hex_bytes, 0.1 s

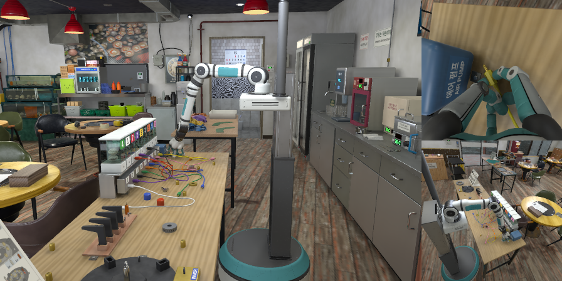R -280 586 2280, -35 86 38, 58 52 -63, 39, tips 0 28 100, 14 -3 144, 16 22 108, -16 22 108, -12 -3 144. Base. Camera 1418, 0 21 98, 100 1 0

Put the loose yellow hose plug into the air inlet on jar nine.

800800800800800800C1C800800800800800800800800800800800800800800800800800800
